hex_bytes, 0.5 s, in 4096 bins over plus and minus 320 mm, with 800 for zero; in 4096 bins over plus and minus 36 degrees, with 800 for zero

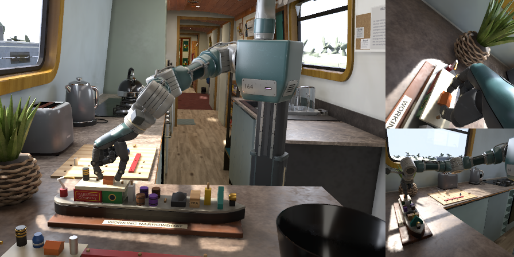R -196 307 823, -3 100 -1, -100 -3 8, 15, tips 14 27 124, 15 69 125, 7 44 63, -10 43 56, -22 42 51. Base. Camera 419, 1 21 98, 100 -4 0

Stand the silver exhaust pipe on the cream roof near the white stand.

6828FE7577FD80E5BDC918037EE8008008048007FC7FD8348017F28288037F7827800800800
